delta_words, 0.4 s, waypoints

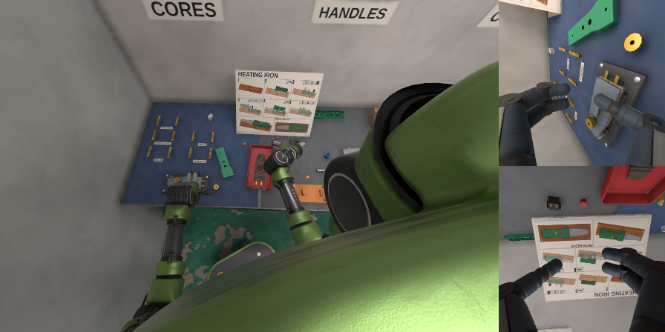R 166 794 532, 0 57 82, -100 3 -2, 53, tips 0 -36 133, 12 35 134, -12 35 134. L -228 846 362, -2 58 82, 1 82 -58, 31, tips 0 25 129, 12 -24 131, -12 -24 131. Base. Head -28 63. Camera 945, 0 89 45, 100 0 0

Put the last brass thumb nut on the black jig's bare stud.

R right 0 open 1t500499500i500499500m500500499 L right 35 down 6 near 3 tipnear 12 ccw 26 tipright 33 open 1t500500500i500499500m500499500 B500500500
